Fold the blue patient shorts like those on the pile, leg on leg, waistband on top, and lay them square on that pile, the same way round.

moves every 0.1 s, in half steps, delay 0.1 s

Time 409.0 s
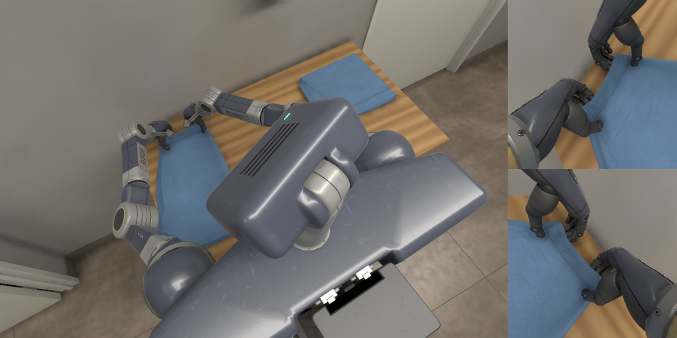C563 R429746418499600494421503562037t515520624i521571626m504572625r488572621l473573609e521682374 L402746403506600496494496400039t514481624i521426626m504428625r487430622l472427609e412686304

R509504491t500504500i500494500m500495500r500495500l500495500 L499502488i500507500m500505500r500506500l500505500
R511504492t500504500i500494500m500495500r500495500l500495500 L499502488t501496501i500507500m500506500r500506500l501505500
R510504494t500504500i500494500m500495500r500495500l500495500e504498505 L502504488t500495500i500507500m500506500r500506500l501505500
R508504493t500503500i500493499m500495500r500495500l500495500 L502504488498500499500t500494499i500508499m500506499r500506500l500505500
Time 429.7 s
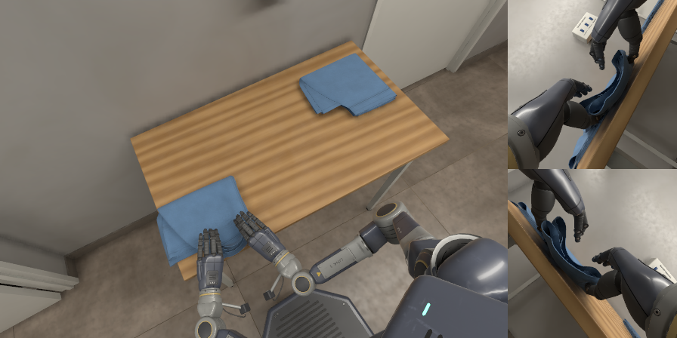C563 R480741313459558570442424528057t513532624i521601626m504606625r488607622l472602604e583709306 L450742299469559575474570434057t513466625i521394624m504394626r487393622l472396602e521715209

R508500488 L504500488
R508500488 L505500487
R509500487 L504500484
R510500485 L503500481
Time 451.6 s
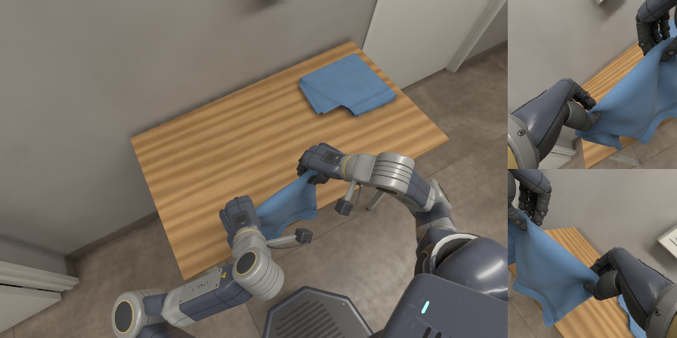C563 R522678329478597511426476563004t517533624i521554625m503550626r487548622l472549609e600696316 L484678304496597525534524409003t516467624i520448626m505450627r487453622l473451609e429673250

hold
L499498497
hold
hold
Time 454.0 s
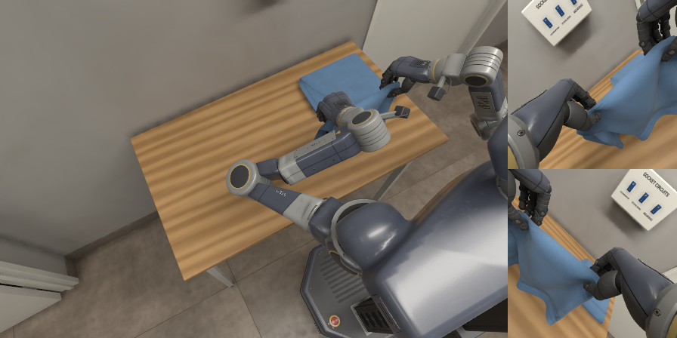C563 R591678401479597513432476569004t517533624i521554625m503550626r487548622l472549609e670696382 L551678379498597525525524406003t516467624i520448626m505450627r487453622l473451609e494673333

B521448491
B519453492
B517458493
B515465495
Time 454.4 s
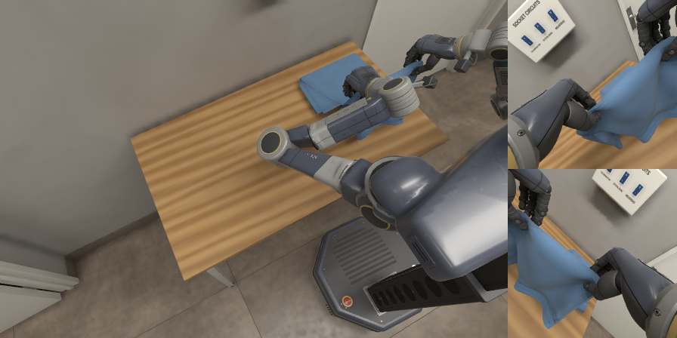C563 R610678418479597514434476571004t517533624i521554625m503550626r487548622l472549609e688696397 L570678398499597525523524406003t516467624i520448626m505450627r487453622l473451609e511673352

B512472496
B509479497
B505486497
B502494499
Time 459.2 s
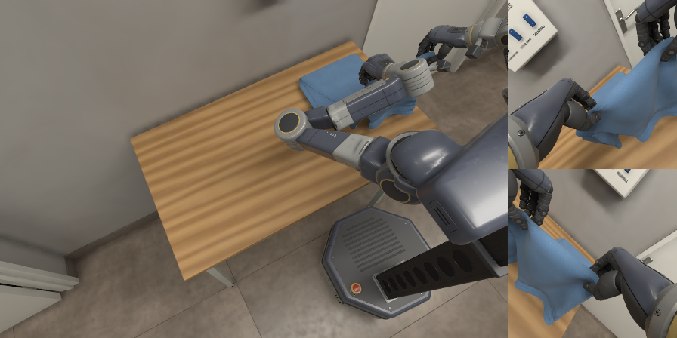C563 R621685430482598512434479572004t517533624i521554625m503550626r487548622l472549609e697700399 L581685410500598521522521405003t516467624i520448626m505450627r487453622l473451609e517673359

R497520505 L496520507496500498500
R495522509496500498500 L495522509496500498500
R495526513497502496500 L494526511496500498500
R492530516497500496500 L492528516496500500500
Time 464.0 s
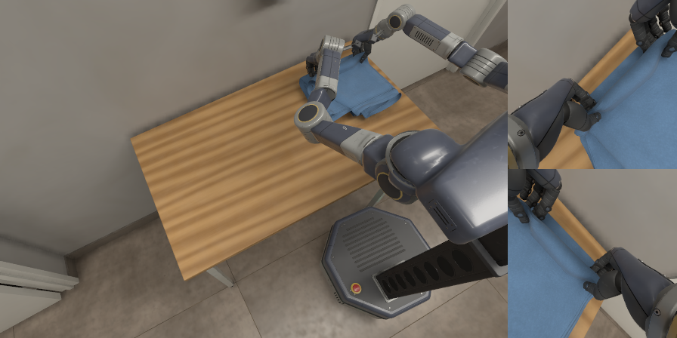C563 R593734486504599488433511574004t517533624i521553625m503549626r487548622l472549609e663686419 L553734467508599490522489403003t516467624i520448626m505450627r487453622l473451609e532678370

R494506511499500497500 L494506511
R495506509 L495506509500500500500
R495506509 L495506509498500499500
R496506507498502499500 L495504506i500514494
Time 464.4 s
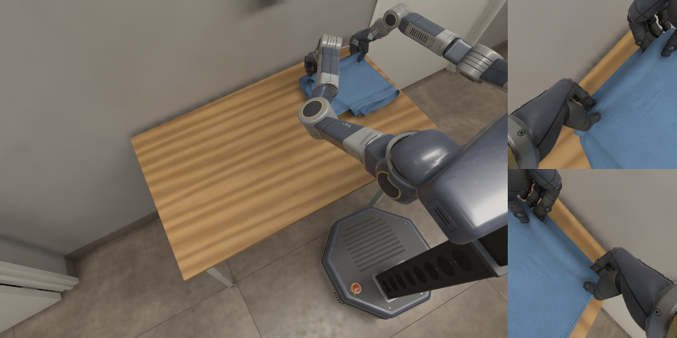C563 R591736489505599487433513573004t517533624i521553625m503550627r487548622l472549609e659683420 L551736469508599489522487403003t516467624i520448626m505450627r487453622l473451609e535677373

R497506505 L495504504
hold
L500502500
hold
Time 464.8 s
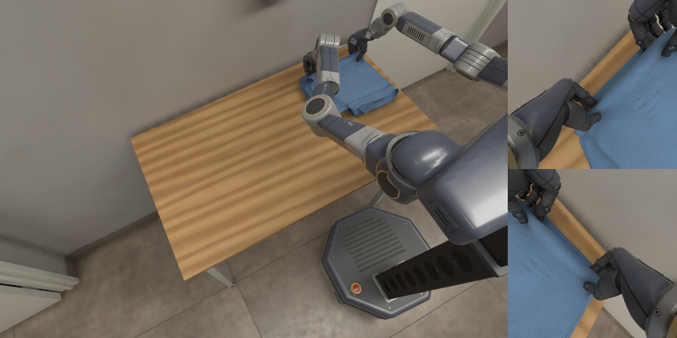C563 R591736490505599486434514574004t517533624i521554625m503550627r487548622l472549609e657682420 L551737470508599488523487404003t517467624i522448626m505450627r487453622l473451609e537677374

hold
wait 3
R499500502502500501500 L497498501
R497500505 L495498504502500501500
R496500507504500502500 L496498507
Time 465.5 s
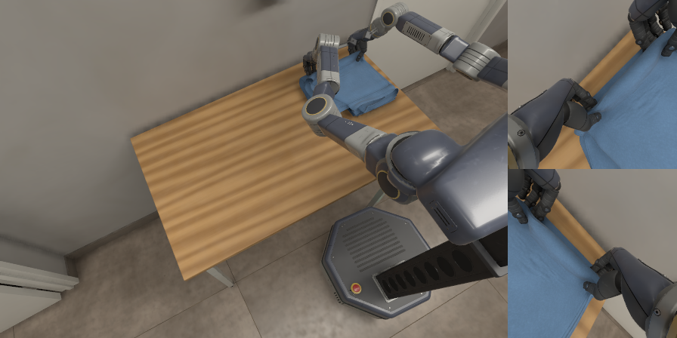C563 R590736491505599486434514574004t517533624i521554625m503550627r487548622l472549609e657681420 L550737471508599488523487403003t517467624i522448626m505450627r487453622l473451609e537677374

R496498507 L496496507504500502500
R496498507504500502500 L495496506504500500500
R494498508504500505500 L494496508504500500500
R494498508504500505500 L494498508504500502500
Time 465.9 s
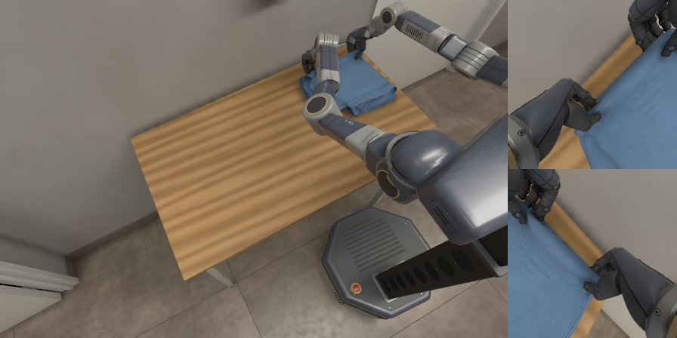C563 R589736493503599489434511574004t517533624i521554625m503550627r487548622l472549609e656681420 L549736473508599491523489403003t517467624i522448626m505450627r487453622l473451609e537676374

R495498509505500503500 L495496509505500503500
R495498509505500503500 L494498511506500501500
R495500509 L493500510504500500500
R494500511503500504500 L494500508504500500500
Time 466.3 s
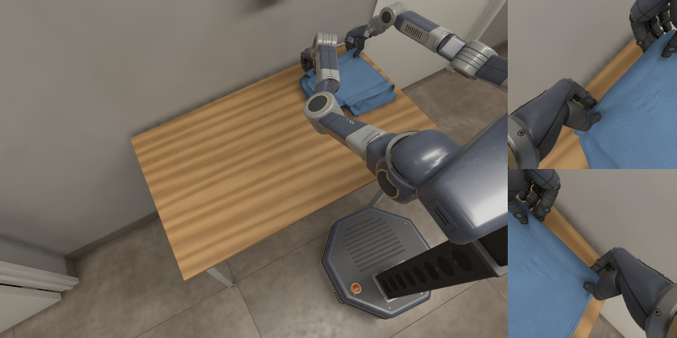C563 R588736495502600491433508574004t517533624i521554625m503550627r487548622l472549609e654680421 L548736476507600494523493403003t517467624i522448626m505450627r487453622l473451609e539676375

R494500511504500505500 L494500508505500503500
R495500506 L496500507
R497500505504500502500 L497500505504500502500
R497502505 L497500505
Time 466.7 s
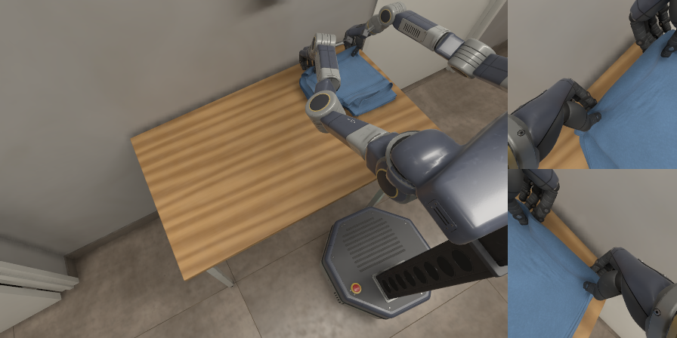C563 R587736498500600493433505574004t517533624i521554625m503550627r487548622l472549609e652679421 L547736478506600497523496403003t517467624i522448626m505450627r487453622l473451609e539676376

R498502504504500502500 L496500503503500499500
R499500502
hold
L501500498
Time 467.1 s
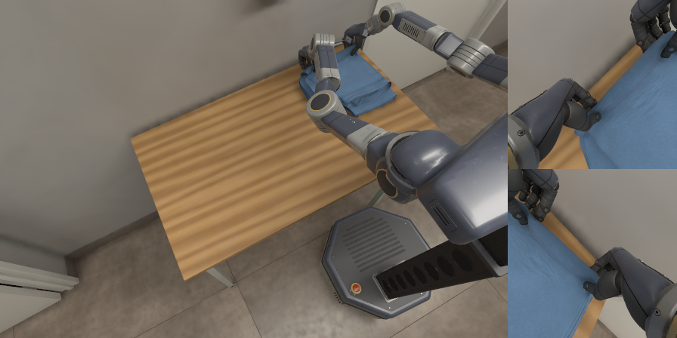C563 R586736499499600494433503574004t517533624i521554625m503550627r487548622l472549609e652678421 L546736479506600498523497403003t517467624i522448626m505450627r487453622l473451609e540676376

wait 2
Rm502491495 Lt501477492i498513495
Rt499513496i500498499m501501499r499509502l497508502 Lt500487496i499502498m499499498r499491502l497492502
Rt498492500i500517501m501516500r498522502l497525503 Lt498509500i499484501m499484500r498475502l496476503
Rt498477500i500529500m500533500r500535500l499533501 Lt498523500i500467500m499469499r498465501l499467501
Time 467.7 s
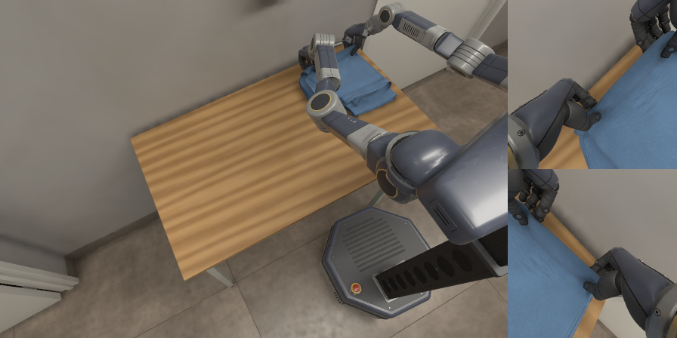C563 R586736499499600494433503574006t517533624i521555626m503553627r486552623l471553611e652678421 L546736479506600498523496403004t517466624i522446626m504448627r486449623l471447611e540676376

Rt498473500i499527499m501527498r500526499l501526499 Lt498528500i499474499m500472499r501471499l501474499
Rt498475499i500520498m501516498r502513498l502513498 Lt499525499i499479498m500483498r502484498
Rt499482498i500508499m500508498r501507499l503508498 Lt500517499i500492499m500491499r502493498l503493498
Rt499488498i500502500r501505499l502505498 Lt500511499i500497500l502495498
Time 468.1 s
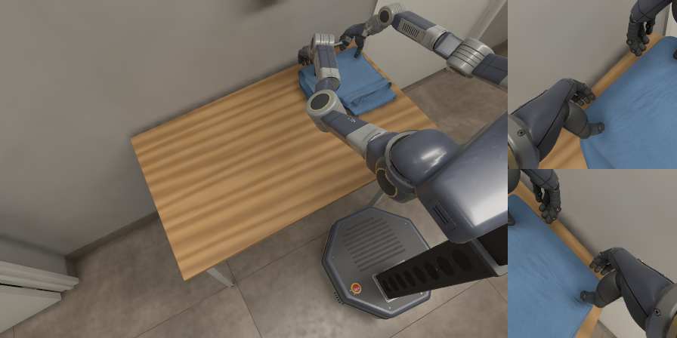C563 R586736499499600495433503574061t515507624i521585625m504581625r487581622l471583611e652679421 L546736479506600498523496403062t515494624i521416625m504418626r487416622l471417611e540676376

Rt499493499 Lt500499500
Rt500499500 Lt500494501
Rt500503501l500501500 Lt500492501
Rt500507501
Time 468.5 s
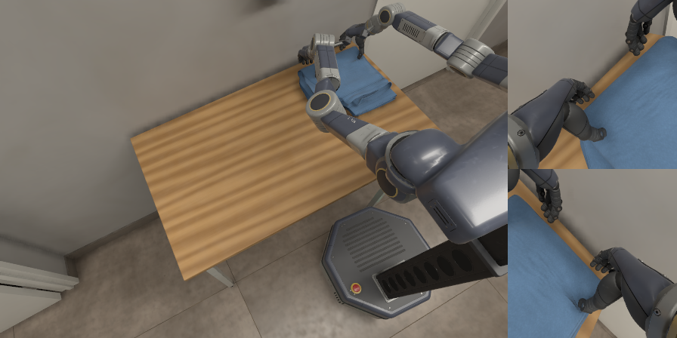C563 R586736499499600495433503574071t515500623i521586625m504585625r487586622l472588609e652679421 L546736479506600498523496403066t515496624i521415626m504415626r487414622l473412609e540676376

Rt500507501
Rt500506501
hold
R499496497 L499496497t500499500
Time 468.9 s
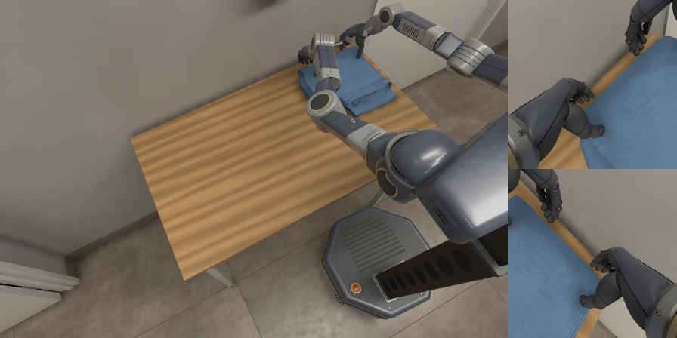C563 R586736499499600495433503574064t515507624i521586625m504585625r487586622l472588609e652679420 L546736479506600498523496403063t515493624i521415626m504415626r487414622l473412609e540676376

R499494497 Lt500498500
R499492497 L501492498502500501500t500499500
R501490498501500503500 L501490498e498490504
R502486496 L499486497502500501500
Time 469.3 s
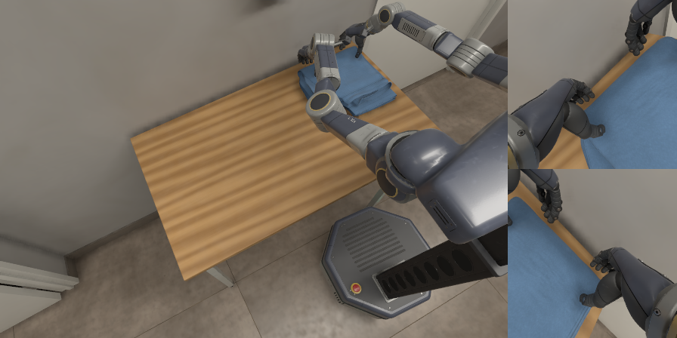C563 R586735499499600495433503574063t515508624i521586625m504585625r487586622l472588609e652678421 L546735479506600498523497403062t515492624i521415626m504415626r487414622l473412609e539675376

R502484496 L499482497
R502480496502500501500 L502480496502500501500
R503478495e509490505 L500478496
R504476493 L501476494503500499500
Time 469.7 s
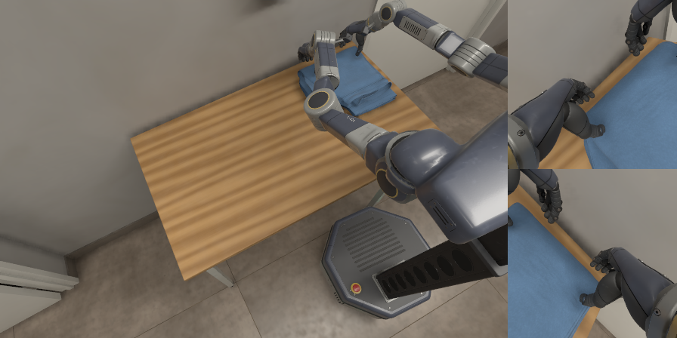C563 R586732499497600495433502574063t515508624i521586625m504585625r487586622l472588609e654678421 L546732479505600499523498403062t515492624i521415626m504415626r487414622l473412609e537673376

R504472493502500501500 L505472491
R505472491 L506472489502500501500
R503472490 L503472490
R505474491 L503476490
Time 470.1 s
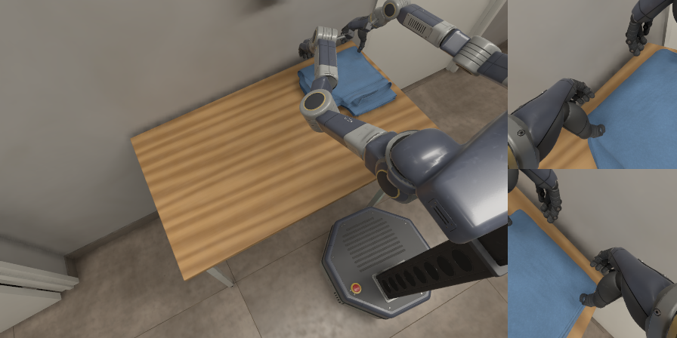C563 R586726498497600496433501574063t515508624i521586625m504585625r487586622l472588609e657678422 L546726478505600501523500403062t515492624i521415626m504415626r487414622l473412609e534672374

R504478493502500501500 L502478492
R501486494 L503486495
hold
R502498496
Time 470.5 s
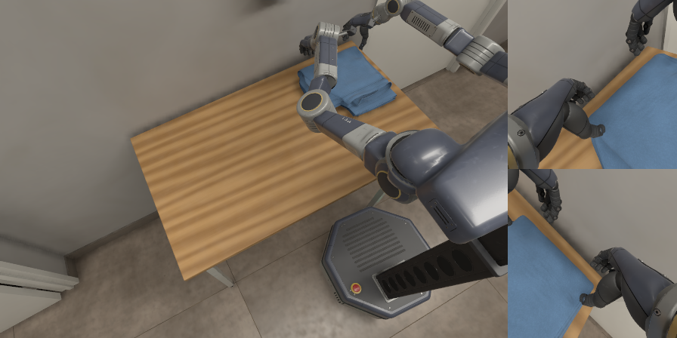C563 R587723497497600497433500574063t515508624i521586625m504585625r487586622l472588609e659678422 L547723477505600501523500403062t515492624i521415626m504415626r487414622l473412609e533672374

hold
hold
hold
R500498496
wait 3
R504498484 L498494486502502501500
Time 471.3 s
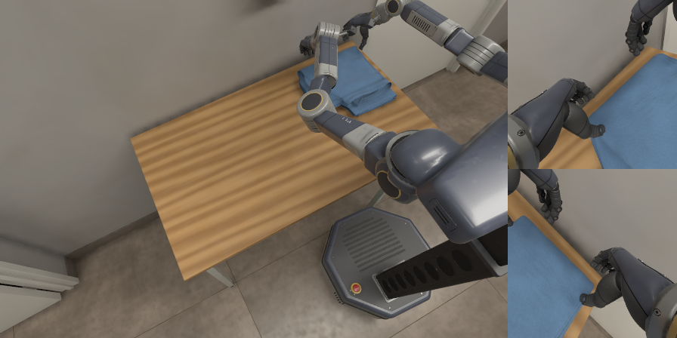C563 R587723497497600497433500574063t515508624i521586625m504585625r487586622l472588609e659678422 L547723477505600501523500403062t515492624i521415626m504415626r487414622l473412609e533672374

R508498471498500499500 L496490473502504501500
R511498461 L494490463500506500500
R513498457498502499500 L493490461500508500500
R515500454497502496500 L491488457500508500500
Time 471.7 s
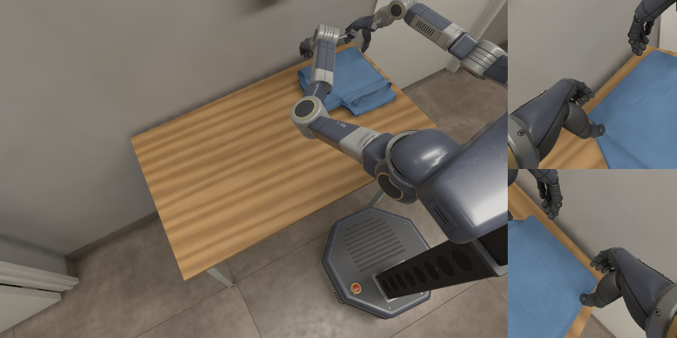C563 R589723490497600496433501575063t515508624i521586625m504585625r487586622l472588609e665683420 L546721471505600502519501402062t515492624i521415626m504415626r487414622l473412609e526674368

R516500452497502496500 L491488452499510502500
R515498449496502498500e527518491 L490490450499510502500e465506464
R516498447496502498500e527516491 L489488447500510500500
R514500447497502496500 L487488442500510500500
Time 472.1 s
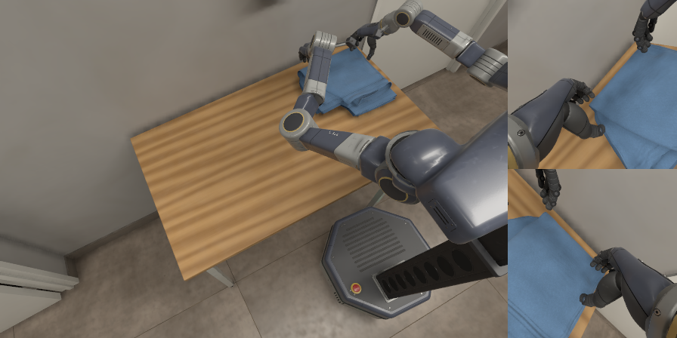C563 R593723479499600494435504576063t515508624i521586625m504585625r487586622l472588609e672688417 L543719460504600501512501401062t515492624i521415626m504415626r487414622l473412609e518676359

R515500445496502495500 L488492437497512501500
R516500443496502495500 L488496437497512501500
R515498445496502495500 L486498436500512500500
R512500446 L488500433499512502500
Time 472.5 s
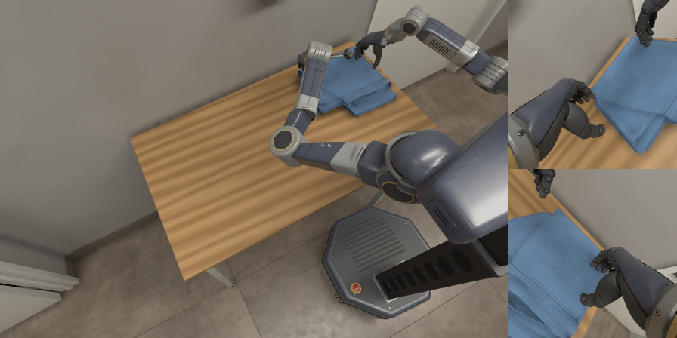C563 R596723467502600492436508577063t515508624i521586625m504585625r487586622l472588609e676693414 L540718447503600501503501400062t515492624i521415626m504415626r487414622l473412609e512680347

R514500447497502496500 L488500433499512502500e478512443
R513500448496502495500 L488500433499512502500e479508444
R512500450496502495500 L486500432499512502500e483510442
R510502451496502495500 L488500433499512502500
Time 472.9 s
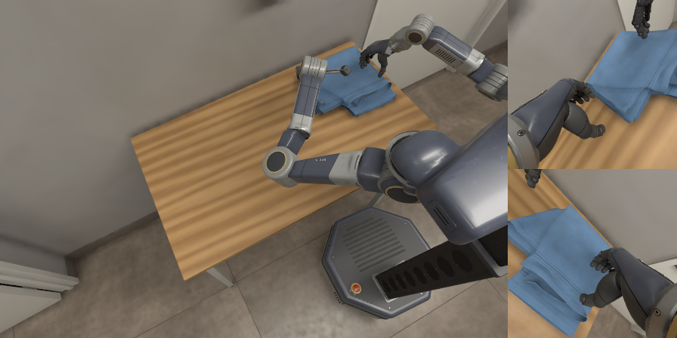C563 R599723456504599489438511577063t515508624i521586625m504585625r487586622l472588609e679697410 L537718432502600500494501400062t515492624i521415626m504415626r487414622l473412609e508683334

R508506454497504496500 L488500435500510500500
R506512458497504496500e506510489 L488500437500510500500
R503518459497504496500e506510489 L488502440499510502500
R501520462497504496500 L488502444499510502500
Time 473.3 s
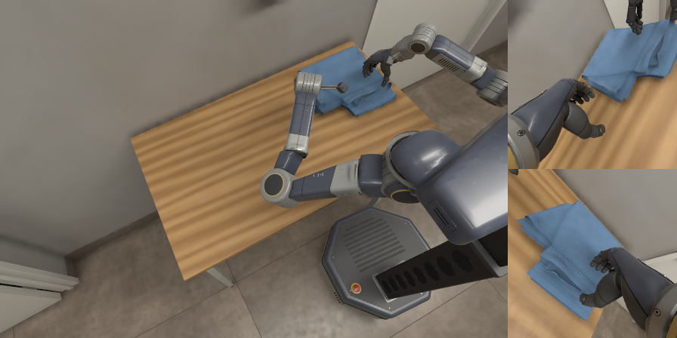C563 R600726447507599487440514579063t515508624i521586625m504585625r487586622l472588609e681700407 L535718419501600501486501401062t515492624i521415626m504415626r487414622l473412609e507686320

R500522466496504498500 L490502445497510501500
R498522470498504499500 L492502451497508501500
R499520472499502497500 L492500455500506500500
R499518477499502497500 L493500461500506500500e501500462
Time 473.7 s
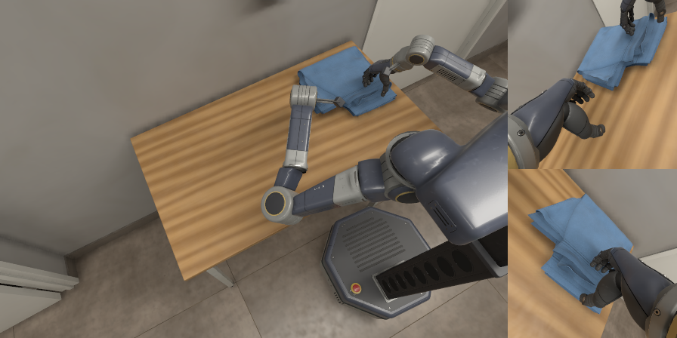C563 R599731440508599486443516580063t515508624i521586625m504585625r487586622l472588609e681703403 L532719408500600500480500402062t515492624i521415626m504415626r487414622l473412609e508688310

R498516481 L495502466499506502500e500496469
R499508488 L497500480
hold
hold
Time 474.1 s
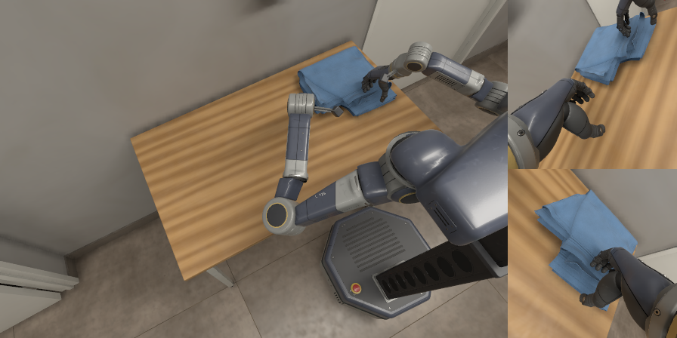C563 R599733438508599485444517581063t515508624i521586625m504585625r487586622l472588609e680704402 L531719403500600500477500403062t515492624i521415626m504415626r487414622l473412609e508688305

hold
hold
R501498498500502500500
R503500499
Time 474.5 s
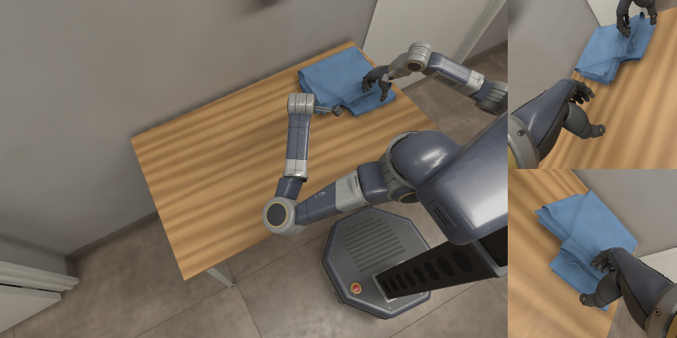C563 R599733438508599485444517581063t515508624i521586625m504585625r487586622l472588609e680704402 L531719403500600500477500403062t515492624i521415626m504415626r487414622l473412609e508688305

hold
hold
hold
R501502498
R501506498
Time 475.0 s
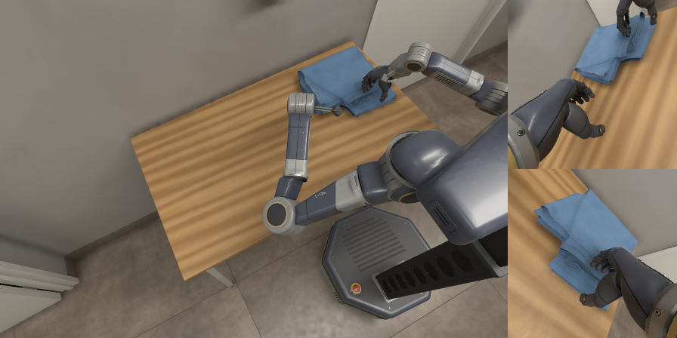C563 R599733438508599485444517581063t515508624i521586625m504585625r487586622l472588609e680704402 L531719403500600500477500403062t515492624i521415626m504415626r487414622l473412609e508688305

R502510496
R502512496
R502510496
R500510496
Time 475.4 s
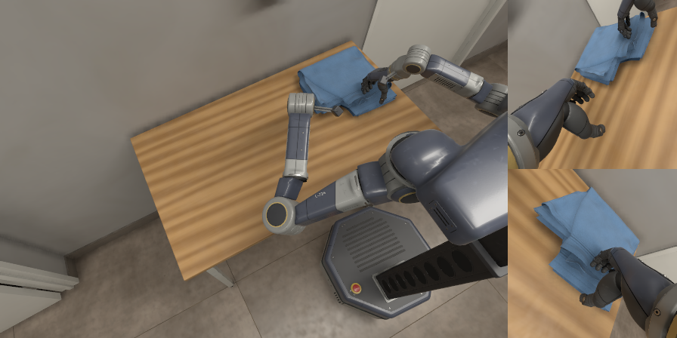C563 R599735438508599485444517581063t515508624i521586625m504585625r487586622l472588609e681705400 L531719403500600500477500403062t515492624i521415626m504415626r487414622l473412609e508688305

hold
Rm501500501
R502506496
Ri501500500m501501501
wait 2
